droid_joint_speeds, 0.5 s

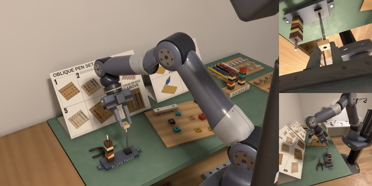R joints -13 52 57 10 101 19, 507 139 166, -53 6 -85, -13 -99 1, 25. Torso joints 531. Base. Camera -283 668 876, 68 -52 -52, -63 -78 -4

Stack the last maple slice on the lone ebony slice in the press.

[0.00, 0.04, 0.03, 0.00, -0.07, -0.01, 1.00, 0.000, 0.000, 0.000, 0.000]
